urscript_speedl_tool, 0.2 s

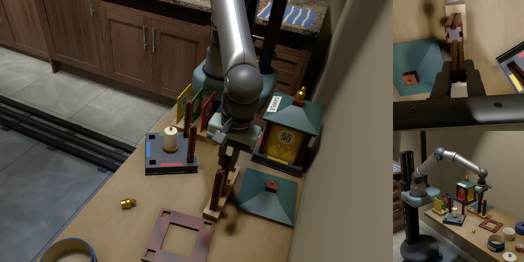R 118 534 509, 0 100 0, -91 0 40, 18. Camera 686, 5 65 76, 100 -8 0

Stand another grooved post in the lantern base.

speedl(in_tool([-0.001, 0.000, -0.057, 0.00, 0.00, 0.00]), a=5)
rq_move(228)
